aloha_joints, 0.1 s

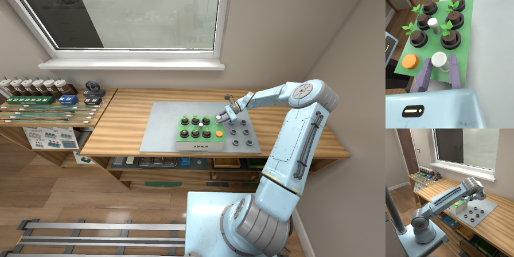R joints 34 58 37 92 8 82 26, 565 60 134, -25 88 -40, 96 28 0, 34. Torso joints 496. Base. Camera 16 187 698, 63 2 -78, 3 -100 0
[0.590, 1.010, 0.638, 1.607, 0.148, 1.436, 0.449, 0.47, 0.496, 0.000, 0.000, 0.000]

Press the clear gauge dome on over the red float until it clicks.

[0.609, 0.999, 0.637, 1.575, 0.112, 1.496, 0.445, 0.48, 0.496, 0.000, 0.000, 0.000]
